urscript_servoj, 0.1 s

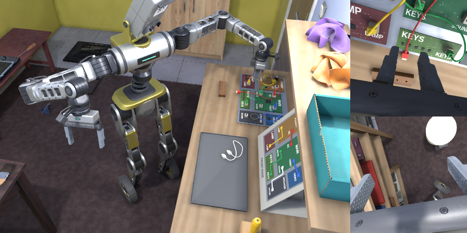R joints 127 80 -98 107 -91 105 -108, 397 -433 341, 27 -16 -95, -73 -68 -9, 110. L joints 87 100 -93 93 92 -87 39, 287 566 134, -6 -4 -100, 73 -69 -2, 30. Torso joints 480. Base. Camera 1157 -567 1167, -59 40 -70, 57 82 0
servoj([2.2169, 1.4026, -1.7147, 1.8742, -1.5915, 1.8371, -1.8823]) # right
rq_move(0) # right
servoj([1.5189, 1.7421, -1.6317, 1.6211, 1.6037, -1.5270, 0.6888]) # left
rq_move(186) # left
set_torso([0.480])
set_base([0.000, 0.000, 0.0000])

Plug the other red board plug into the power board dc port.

servoj([1.4897, 1.6613, -1.6503, 1.4603, 1.7465, -1.6522, 0.6097]) # left
set_base([0.000, 0.000, 0.0001])
